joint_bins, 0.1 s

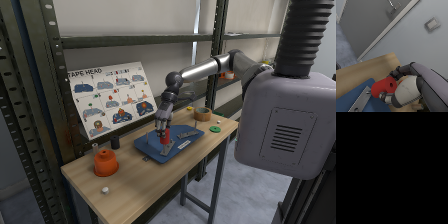R joints 117 72 55 126 -61 -48 -47, 370 -110 1017, 0 2 -100, 8 100 2, 29, tips 13 19 104, 20 60 106, 6 60 105, -9 36 47. Torso joints 846. Base. Camera 148 439 1370, 33 -85 -41, -93 -37 2

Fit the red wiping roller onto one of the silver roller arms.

126 127 127 128 127 130 127 45 128 128 128 128 128 128 128 128 128 128 128 128 128 128 128 128
